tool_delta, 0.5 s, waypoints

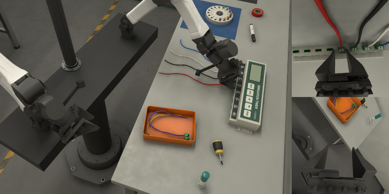R -170 832 513, 66 75 -6, 39 -41 -83, 75. L 395 933 778, 73 64 -25, 30 2 95, 35. Camera 966, 1 80 60, 100 -2 0

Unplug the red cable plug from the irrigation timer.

R500500500 L504501508500503500500
